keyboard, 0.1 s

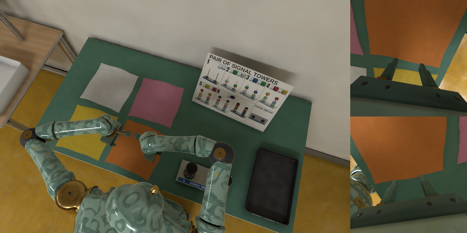R -101 1115 229, 2 100 1, 39 -2 92, 56. L -298 1119 303, 0 100 -1, -41 -1 -91, 56. Base. Camera 2005, 0 94 35, 100 0 0

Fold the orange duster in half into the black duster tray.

R> a1 f9 s1 L> f8
